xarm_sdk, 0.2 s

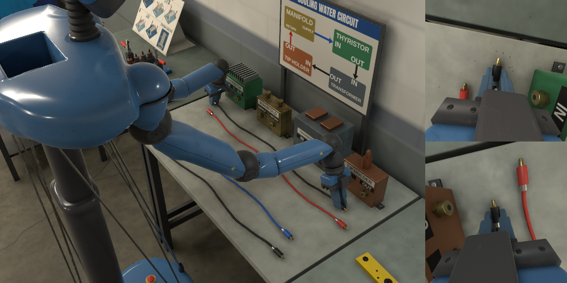R 650 -377 17, 0 -33 -94, -100 0 0, 17. L 643 417 17, 0 33 -94, 100 0 1, 17. Base. Camera -262 -1133 1223, 38 68 -63, 84 -54 -6
right.set_servo_cartesian([649.5, -377.4, 16.8, -179.9, -19.5, -89.8])
right.set_gripper_position(151)
left.set_servo_cartesian([642.6, 417.3, 17.0, 179.7, -19.3, 90.2])
left.set_gripper_position(151)
base.move(0.0, 0.0, 0.0)

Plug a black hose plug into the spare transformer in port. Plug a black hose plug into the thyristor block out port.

right.set_servo_cartesian([648.7, -377.5, 16.4, -179.9, -19.5, -89.8])
right.set_gripper_position(0)
left.set_servo_cartesian([641.9, 417.3, 16.6, 179.6, -19.3, 90.2])
left.set_gripper_position(2)
base.move(0.0, 0.1, 0.0)
